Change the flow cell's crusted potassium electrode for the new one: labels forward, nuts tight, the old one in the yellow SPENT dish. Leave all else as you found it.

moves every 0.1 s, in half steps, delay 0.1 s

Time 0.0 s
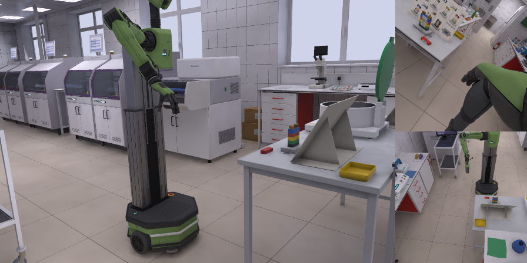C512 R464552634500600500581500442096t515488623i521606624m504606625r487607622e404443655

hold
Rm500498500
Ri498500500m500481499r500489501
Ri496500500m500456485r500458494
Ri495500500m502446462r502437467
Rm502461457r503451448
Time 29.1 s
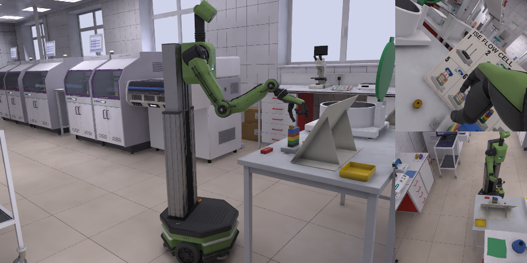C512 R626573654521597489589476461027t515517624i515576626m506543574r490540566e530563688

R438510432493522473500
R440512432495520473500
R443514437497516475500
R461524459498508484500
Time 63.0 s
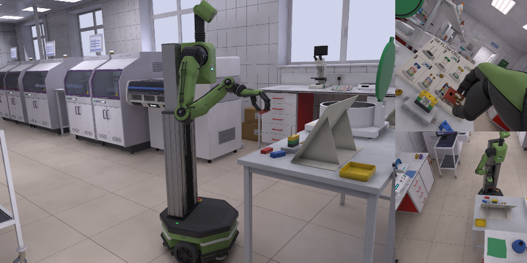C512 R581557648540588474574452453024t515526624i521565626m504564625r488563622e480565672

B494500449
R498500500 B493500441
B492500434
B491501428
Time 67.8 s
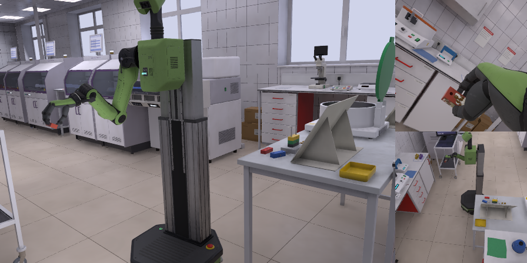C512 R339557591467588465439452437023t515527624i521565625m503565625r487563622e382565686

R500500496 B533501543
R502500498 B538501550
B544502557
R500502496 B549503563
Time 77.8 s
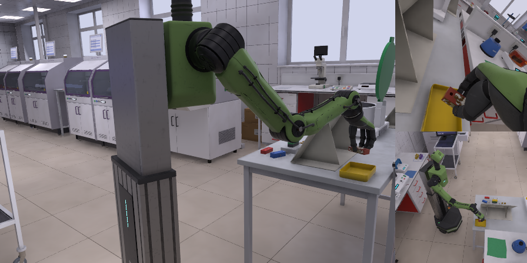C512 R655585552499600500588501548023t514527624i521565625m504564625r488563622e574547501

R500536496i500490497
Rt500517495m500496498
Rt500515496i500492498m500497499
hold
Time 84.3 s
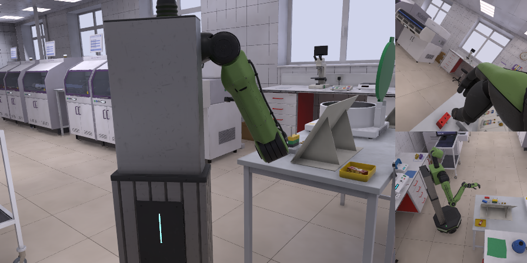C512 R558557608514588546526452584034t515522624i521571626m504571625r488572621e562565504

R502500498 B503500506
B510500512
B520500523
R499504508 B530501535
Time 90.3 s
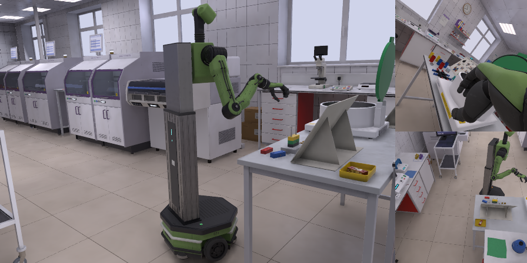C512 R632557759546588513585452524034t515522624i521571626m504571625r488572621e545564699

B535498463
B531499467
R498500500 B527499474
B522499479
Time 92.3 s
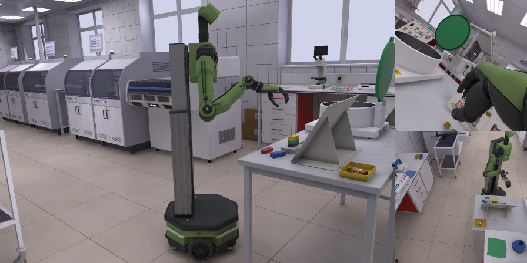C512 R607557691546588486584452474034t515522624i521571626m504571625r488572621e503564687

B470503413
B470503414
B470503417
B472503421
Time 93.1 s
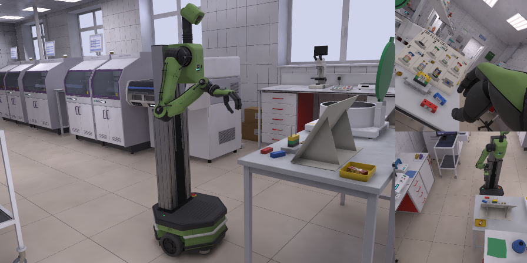C512 R540557657535588467564452440034t515522624i521571626m504571625r488572621e445564699

R502500500 B485502460
B489502469
R504500498 B492501480
R504500498 B496501490
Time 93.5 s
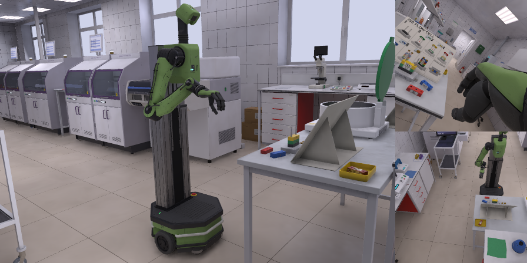C512 R524557654532588464558452434034t515522624i521571626m504571625r488572621e433564705

R504500500
hold
hold
hold
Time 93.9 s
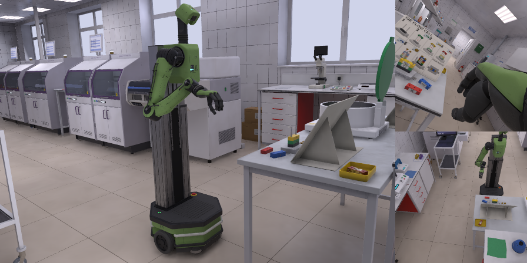C512 R524557654532588464558452434034t515522624i521571626m504571625r488572621e433565705

R502500500i500501500m500501500r500501500 B500500500
R521508494502500504500t500495500i500506500m500506500r500506500
R546518487505500509500
R571530480511498513500
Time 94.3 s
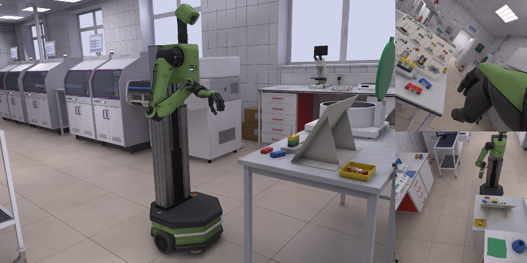C512 R528559653529589466559455433043t515518624i521576626m504576625r488577621e442567707

R588536474512496516500
R596536471514492516500
R596536471516492516500
R596538471516492514500
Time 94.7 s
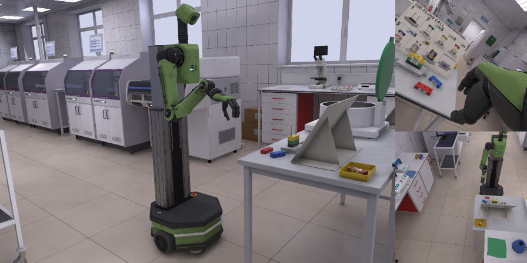C512 R545566648521594475566467432045t514517624i521577626m504577625r488578621e462569708

R596540471516490514500
R596538471516490516500
R596538471516492516500
R594538471516492514500
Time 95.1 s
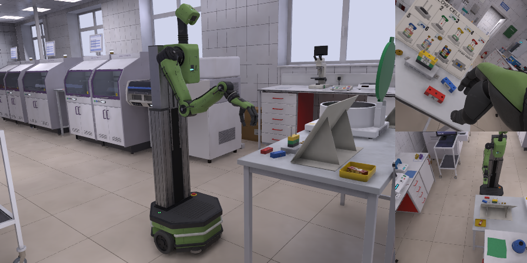C512 R568575642509599490574487434045t514517624i521577626m504577625r488578621e490558702

R590540472514492514500
R574554474511494511500
R557570481507496507500
R529570489504498502500
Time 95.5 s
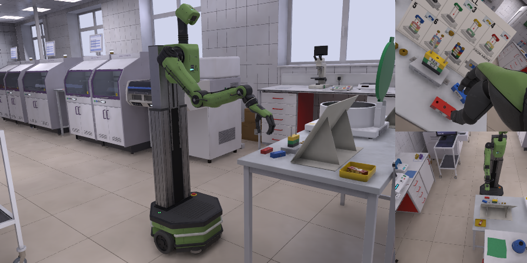C512 R584587638500600499578499438045t514517624i521577626m504577625r488578621e505544696

R509558495
R498536498
hold
hold
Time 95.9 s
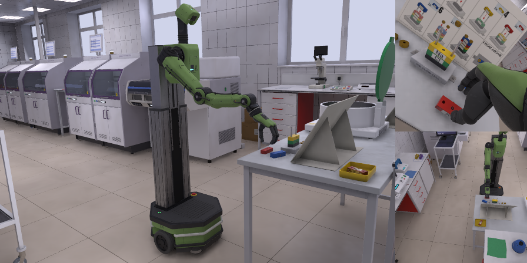C512 R585595637500600500578500438045t514517624i521577626m504577625r488578621e506543695

R498502500
hold
R498512500
R496524502
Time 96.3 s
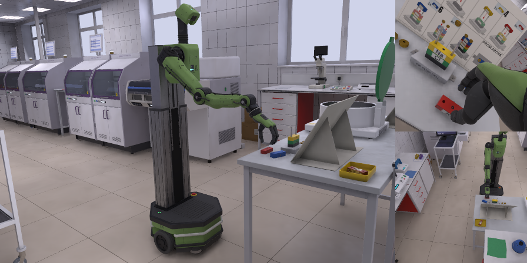C512 R585595637501600500578499438045t514517624i521577626m504577625r488578621e506543695

R496534502
R498534500
R500528500
R498524502t501504500i500496500m500496500r500497500
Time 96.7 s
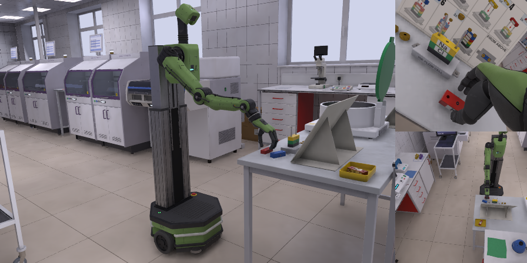C512 R584602637501600500578499438045t514517624i521577626m504577625r488578621e506543695

R500516502t501513500i500488500m500488500r500489500
R500510500i500487500m500488500r500488500
R500504500t500503499i500498499m500499499r500493500
R500504500t501510497i499495498m500499499r500495500
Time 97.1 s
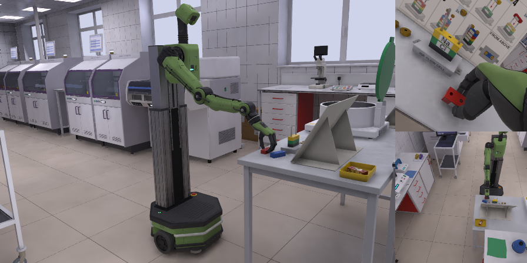C512 R584605638501600500578499438026t515526624i521567626m504567625r488567621e506542695

Rt502521493i499489496m501495497
R500502500t502526492i499485496m501492498r500496499
Rt502524492i500485496r500495499
Ri500484495
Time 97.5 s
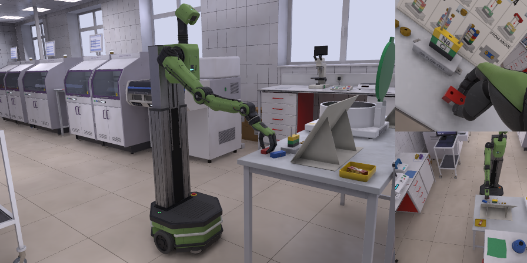C512 R584605637501600500578499438023t516529623i521567625m504567624r488565622e507542694

R500500500t501524491
R500482500r500495498
R500456500
R498428500
R494410501
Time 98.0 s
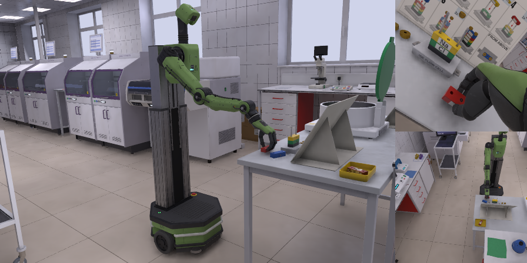C512 R584601637501600500578499438023t516529624i521567625m504566625r487565621e506543695

R473416507496502498500
R450432514493504493500
R429448522489506489500
R416452526486508486500
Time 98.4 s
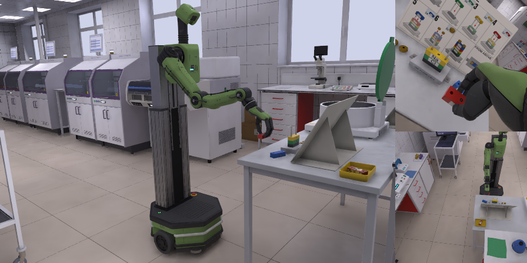C512 R577583639504600495577494436022t516529624i521567625m504566625r487565621e496554700

R410458530486508486500
R408458527486508486500
R408458527486510486500
R408460527484510486500
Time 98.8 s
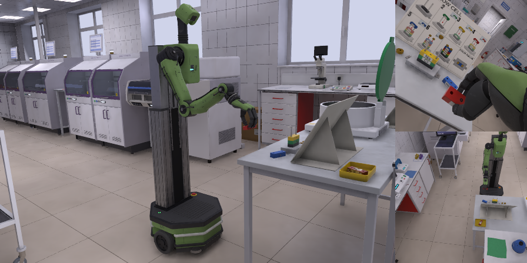C512 R561574644513598485572480433022t516529624i521567625m504566625r487565621e482563705

R408460527484508484500
R406458527484508484500t500524491r501495499
R408458527486508484500
R410460526488506484500
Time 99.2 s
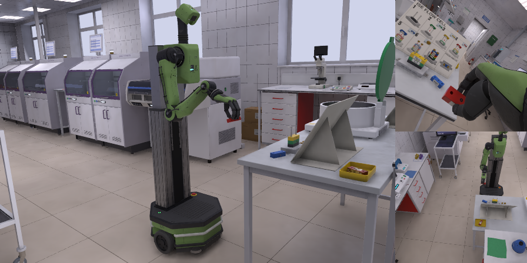C512 R539564650524593471563462432023t516529624i521567625m504566625r487565622e454569709

R423466521489504487500
R440474517491502491500
R465484510496500496500
R487494505498500498500
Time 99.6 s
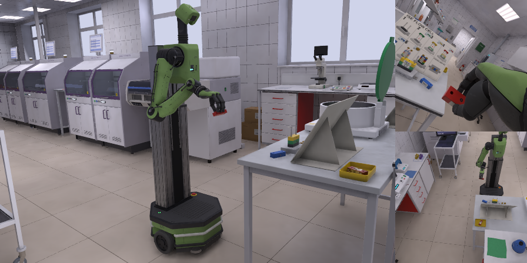C512 R524557654531588464558452434022t516529624i521567625m504566625r488565622e433565705

hold
hold
Rt499524492i499485496r501494498
B505500504
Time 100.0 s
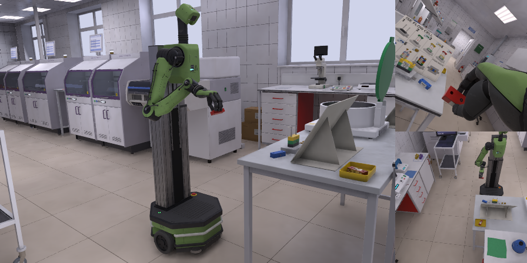C512 R524557654532588464558452434023t516529624i521567625m504566625r488565622e433564705

B517500514
B532501526
R511504495 B545501537
B554502543
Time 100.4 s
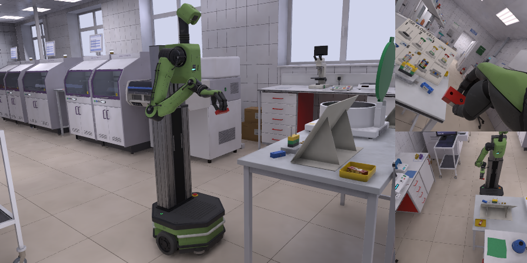C512 R533556653534587465560451437023t516529624i521566625m504566625r488565622e441564700

Rt499523492i500487496r500495498 B556502545
B552502542
B543501535
B530501524
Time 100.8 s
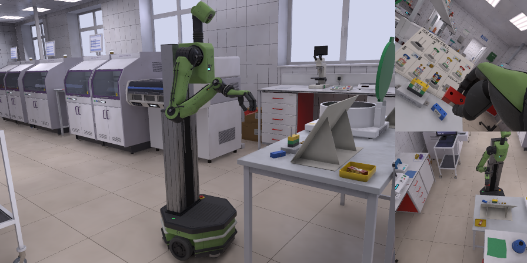C512 R569557649537588470568452445023t515529624i521566625m504566625r488565621e470565685

B514500512
R492496503
hold
hold
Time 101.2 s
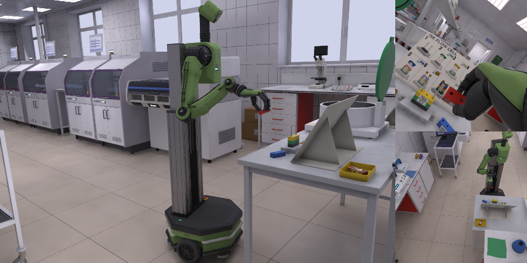C512 R580557649539588472570452448023t515528624i521566625m504566625r488565621e481565680

hold
hold
hold
hold
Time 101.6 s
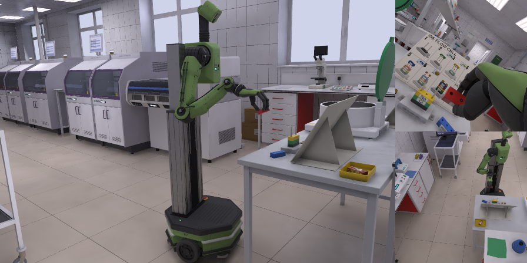C512 R581557649539588472570452448023t515529624i521566625m504566625r488565621e481565680

hold
hold
R523508495503502506500
R545514491509504513500
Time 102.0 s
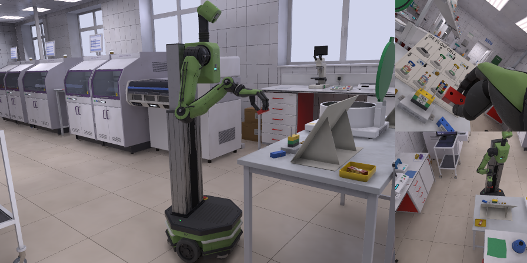C512 R581557649538588472571452448023t515528624i521566625m504566625r488565621e484566681

R572522488514504520500
R586526484517502524500
R593528483521500525500
R591528483521500525500
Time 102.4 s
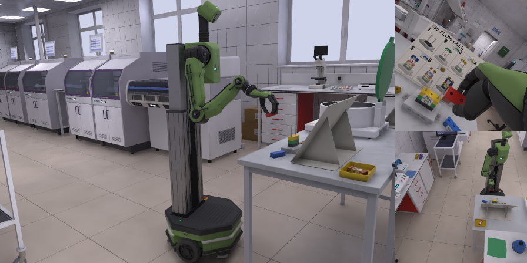C512 R593562647526594479574466442023t515529624i521566625m504566625r488565621e505568686

R589528482521500523500
R585526482521500523500
R572522484518500518500
R554518488512500514500
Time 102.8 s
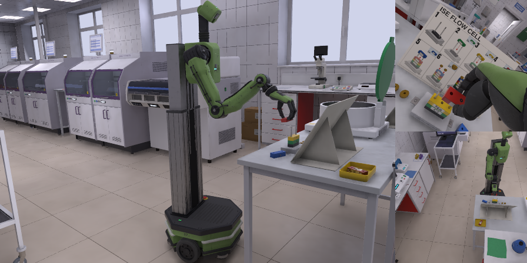C512 R612568644509600495579490439023t515529624i521566625m504566625r488565621e530560685

R527510495507500507500t500522492i499488496
hold
hold
Rt501524491i500487496m500494497
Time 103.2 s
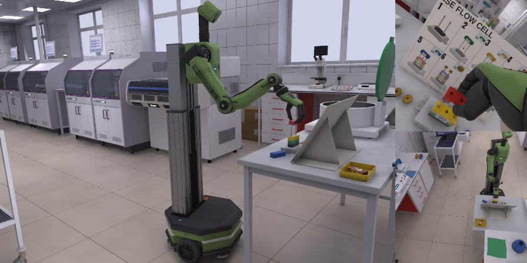C512 R619571643502600501579500439023t515529624i521566625m504566625r488565621e538555683

R500500498
hold
R500504500
R498510502498498500500
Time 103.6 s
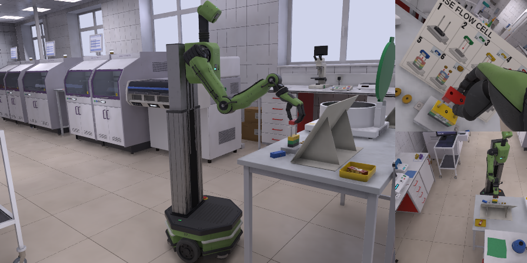C512 R619571643502600501579499439023t516529624i521566625m504566624r488564621e538555683

R498516502
R498514500
R500512500
R500510500
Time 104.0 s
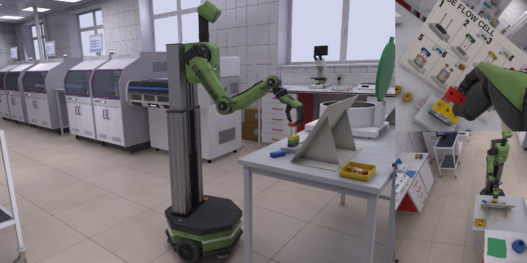C512 R618573643502600500580499440022t516529624i521566625m504566624r488564621e537556684

R500512500
hold
hold
R500494500
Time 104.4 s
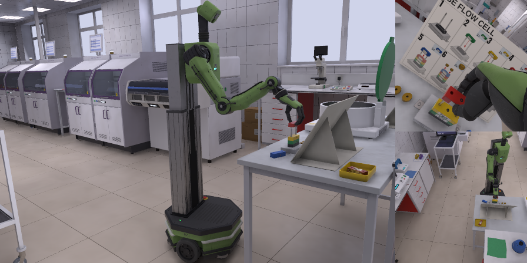C512 R618574643503600500580498440022t516529624i521566625m504566624r488564621e537556684

R500478500
R502478500
hold
hold
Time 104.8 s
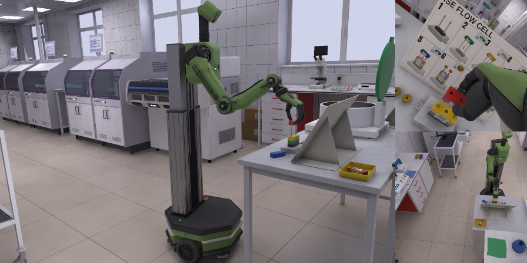C512 R619571643502600500580499440023t516529624i521566625m504566624r488564621e538556684

R500498500
hold
Rt499524491m500494498
R500504500500498502500
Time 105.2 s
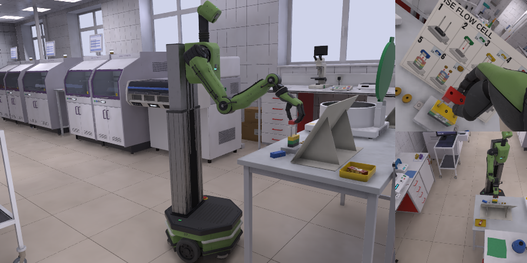C512 R619571643502600500580499440023t516529624i521566625m504566624r488564621e538556683

R498510500
R500516500
R500516500500498500500
R500512502
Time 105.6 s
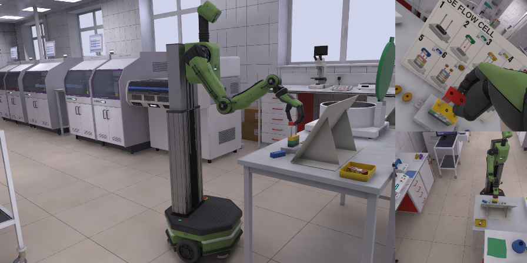C512 R618573643501600500580499440023t516529624i521566625m504566624r488564621e537556684

R500510502
R500510500500500500500
R498510500
hold
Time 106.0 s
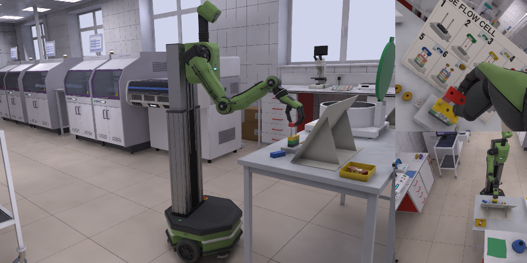C512 R618574643502600500580498441022t515529623i521566625m504566624r488565621e537556684

hold
R500494500
R500478500
R500478500
hold
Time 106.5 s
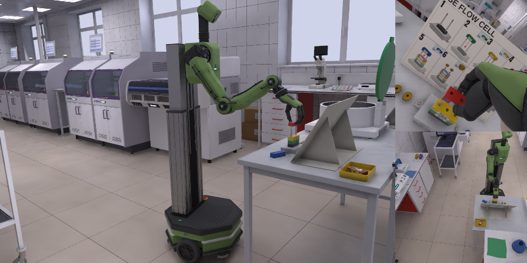C512 R619571643501600500580499441023t515529623i521566625m504566624r488565621e538556683

hold
R500498500
hold
hold
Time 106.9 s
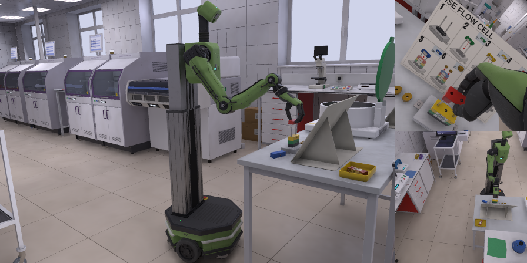C512 R618570643501600500580499441023t515529623i521566625m504566624r488565621e538556683

R500508500
R500514500
R500518502
R500514502
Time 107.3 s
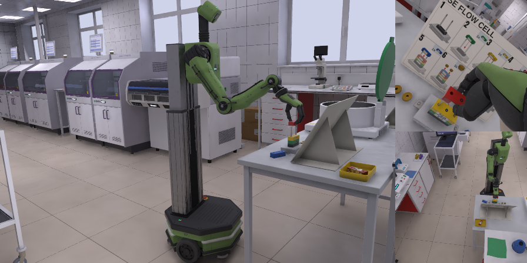C512 R618572643501600500580499441023t515529623i521566625m504566624r488565621e538556684

R500512500
R500508500
R500508500500502500500
hold
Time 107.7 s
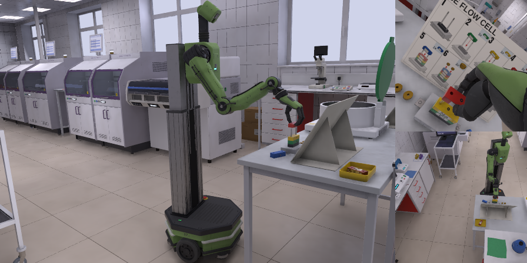C512 R618575643501600500580499441023t515529623i521566625m504566624r488565621e537557684

R500500500
hold
R500504500500500500500
R500518498
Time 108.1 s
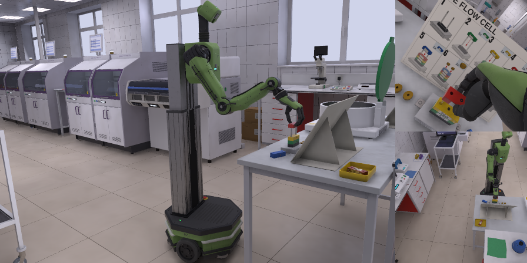C512 R618575643502600500580499440023t515529623i521566625m504566624r488565621e537557684

R500534500
R500542500
R500554500
R500564500t503526492i499486496m501495499r500498500
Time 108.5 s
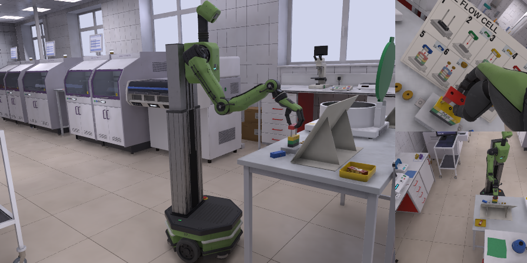C512 R618578643503600499580497440022t515528623i521566625m504565624r488564621e536557685

R502546496t502519494i499489497m501496499
R500512500t500507498i500496499m500498499r500499500
R500500502t500500499i500501500m499501500r500501500
R502502500t499498500i500502500m500502500r500502499
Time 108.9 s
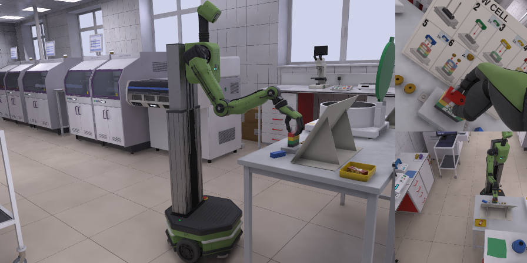C512 R618586643502600501580499440024t515527624i521566625m504566624r488565622e534559686

Rt500497500i500503500m500503500r500503499
Rt500497500i500504500m500504500r500504500
Rt500494500i500505500m500507501r500507501
Ri500504500r500506501
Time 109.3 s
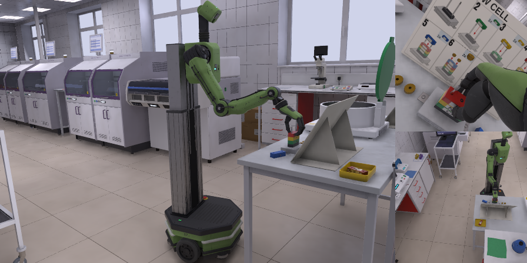C512 R618587643502600501580499440032t515523624i521570625m504570624r488569621e534559686

R500498500t500496501i500504500m500504501r500505500
R500480500t500496500i500504500m500504500r500505500
R500458500t500497500
R496434496500500502500t500498500i500502500
